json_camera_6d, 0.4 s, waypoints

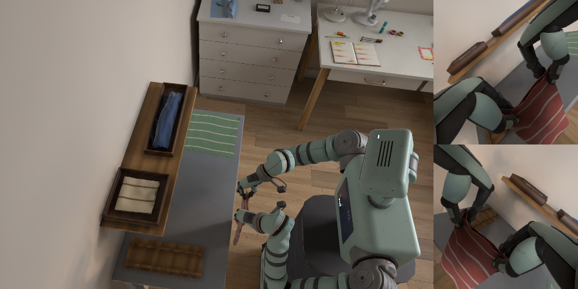R 101 190 1180, -11 71 69, -99 -3 -13, 0, tips 14 26 104, 19 38 104, 3 38 105. L 90 260 1132, -5 35 94, 94 32 -7, 0, tips 14 -25 104, 17 -36 103, 4 -37 105. Base. Camera 2111, 4 -55 -83
{"right": {"position": [0.101, 0.190, 1.180], "rotation": [0.067, 0.699, -0.712, -0.992, -0.033, -0.125], "gripper": 0.000, "thumb": [0.014, 0.026, 0.104], "index": [0.019, 0.038, 0.104], "middle": [0.003, 0.038, 0.105]}, "left": {"position": [0.090, 0.260, 1.132], "rotation": [0.325, -0.879, 0.348, 0.944, 0.322, -0.067], "gripper": 0.000, "thumb": [0.014, -0.025, 0.104], "index": [0.017, -0.036, 0.103], "middle": [0.004, -0.037, 0.105]}, "base": [0.000, 0.000, 0.000]}

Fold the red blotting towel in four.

{"right": {"position": [0.089, 0.209, 1.211], "rotation": [0.070, 0.698, -0.713, -0.990, -0.040, -0.136], "gripper": 0.000, "thumb": [0.014, 0.033, 0.102], "index": [0.017, 0.034, 0.102], "middle": [0.004, 0.035, 0.103]}, "left": {"position": [0.078, 0.279, 1.163], "rotation": [0.327, -0.877, 0.352, 0.943, 0.330, -0.054], "gripper": 0.000, "thumb": [0.014, -0.032, 0.102], "index": [0.016, -0.033, 0.102], "middle": [0.004, -0.035, 0.104]}, "base": [0.000, 0.000, 0.000]}
